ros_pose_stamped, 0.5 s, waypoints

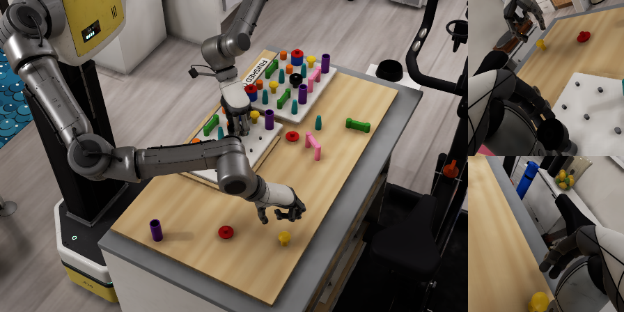R 800 -196 923, -1 1 -100, 78 62 0, 53, tips 13 16 134, 26 86 135, 7 86 135, -11 44 71. L 541 31 932, 0 0 -100, -85 52 0, 37, tips 14 -23 134, 26 -76 135, 7 -75 136, -11 -46 60. Base. Camera 1244 -1077 2190, -37 58 -72, 87 50 -5
right_pose: {position: {x: 0.8001, y: -0.1964, z: 0.9234}, orientation: {x: -0.436, y: -0.900, z: -0.004, w: 0.008}}
right_gripper: {position: 0.0532}
right_thumb: {thumb_x: 0.0130, thumb_y: 0.0162, thumb_z: 0.1337}
right_index: {index_x: 0.0256, index_y: 0.0856, index_z: 0.1352}
right_middle: {middle_x: 0.0069, middle_y: 0.0856, middle_z: 0.1351}
right_ring: {ring_x: -0.0107, ring_y: 0.0435, ring_z: 0.0712}
left_pose: {position: {x: 0.5414, y: 0.0309, z: 0.9316}, orientation: {x: -0.488, y: 0.873, z: -0.001, w: 0.001}}
left_gripper: {position: 0.0367}
left_thumb: {thumb_x: 0.0140, thumb_y: -0.0227, thumb_z: 0.1339}
left_index: {index_x: 0.0258, index_y: -0.0756, index_z: 0.1354}
left_middle: {middle_x: 0.0068, middle_y: -0.0755, middle_z: 0.1355}
left_ring: {ring_x: -0.0108, ring_y: -0.0463, ring_z: 0.0601}
base: {forward: 0.0000, left: 0.0000, turn_left: 0.000}

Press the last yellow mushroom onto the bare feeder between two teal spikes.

right_pose: {position: {x: 0.8263, y: -0.2078, z: 0.9007}, orientation: {x: -0.442, y: -0.897, z: 0.001, w: 0.000}}
right_gripper: {position: 0.0536}
right_thumb: {thumb_x: 0.0133, thumb_y: 0.0162, thumb_z: 0.1338}
right_index: {index_x: 0.0260, index_y: 0.0859, index_z: 0.1351}
right_middle: {middle_x: 0.0069, middle_y: 0.0855, middle_z: 0.1352}
right_ring: {ring_x: -0.0107, ring_y: 0.0438, ring_z: 0.0705}
left_pose: {position: {x: 0.5415, y: 0.0313, z: 0.9317}, orientation: {x: -0.488, y: 0.873, z: -0.001, w: 0.001}}
left_gripper: {position: 0.0218}
left_thumb: {thumb_x: 0.0140, thumb_y: -0.0377, thumb_z: 0.1309}
left_index: {index_x: 0.0246, index_y: -0.0674, index_z: 0.1337}
left_middle: {middle_x: 0.0067, middle_y: -0.0683, middle_z: 0.1335}
left_ring: {ring_x: -0.0108, ring_y: -0.0460, ring_z: 0.0599}
base: {forward: 0.0000, left: 0.0001, turn_left: 0.000}
